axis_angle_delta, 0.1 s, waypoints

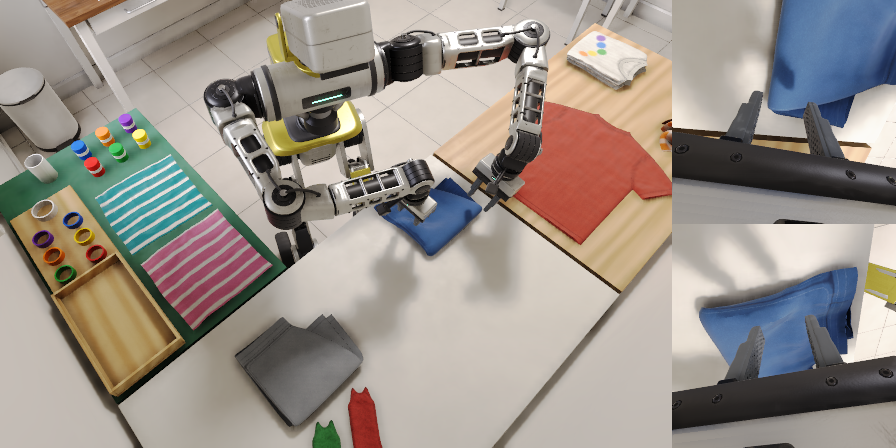R 332 140 78, -14 9 -99, -91 -41 9, 46. L 355 331 80, -5 -21 -98, -92 -37 13, 46. Base. Camera 862 -205 1061, -49 14 -86, 32 95 -3

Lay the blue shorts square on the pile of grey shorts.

right position: 4.9 2.7 -0.6; rotation: 0.43 0.90 0.10 2.8
left position: -0.1 0.1 -0.9; rotation: -1.00 -0.02 -0.04 4.9
base: 0.0 0.0 0.0
